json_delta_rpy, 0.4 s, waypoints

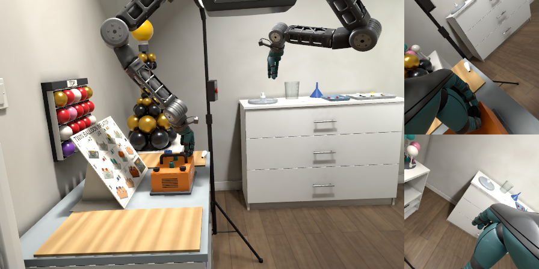R 370 -139 394, 0 0 -100, 100 -1 0, 96, tips 15 -12 123, 21 106 124, 4 106 125, -13 107 122. L 71 262 106, -1 1 -100, -99 16 1, 17, tips 14 -28 125, 24 -60 125, 6 -59 126, -10 -41 57. Base. Camera -1239 100 476, 97 7 -22, 6 -100 -6

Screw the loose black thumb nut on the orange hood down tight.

{"right": {"position": {"x": -0.2, "y": -0.3, "z": 0.0}}, "left": {"position": {"x": -1.7, "y": -1.7, "z": 0.6}, "rotation": {"roll": -0.7, "pitch": 0.1, "yaw": -37.2}, "grip": 0.01, "thumb": {"thumb_x": 0.4, "thumb_y": -10.0, "thumb_z": -2.6}, "index": {"index_x": -1.1, "index_y": 6.3, "index_z": -1.9}, "middle": {"middle_x": 0.1, "middle_y": 5.2, "middle_z": -2.3}, "ring": {"ring_x": 0.0, "ring_y": -1.0, "ring_z": -0.9}}, "base": {"forward": -0.3, "left": 0.0, "turn_left": 0.0}}
